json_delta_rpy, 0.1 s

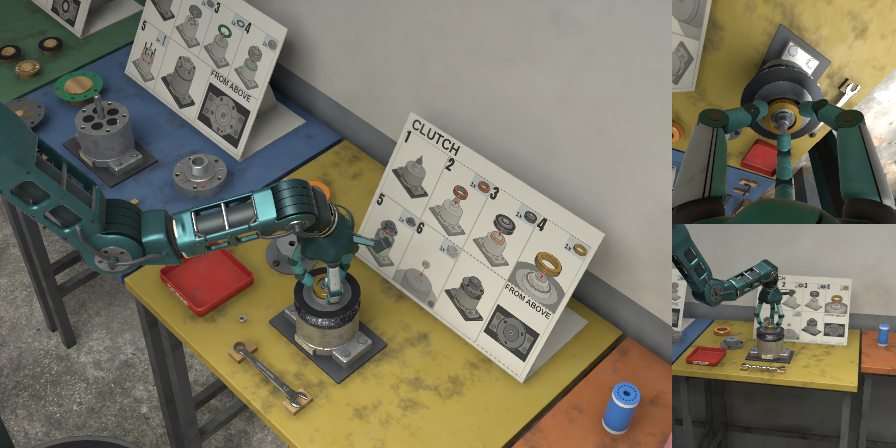R 569 43 963, -1 -1 -100, -80 -60 1, 41, tips 0 -30 153, 24 14 152, -24 14 153. Camera 443 -976 2177, 10 69 -72, 99 -14 0

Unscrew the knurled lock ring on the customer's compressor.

{"arm": {"position": {"x": 0.6, "y": -0.2, "z": -0.2}, "rotation": {"roll": 0.1, "pitch": -0.1, "yaw": 11.9}, "grip": 0.17}}
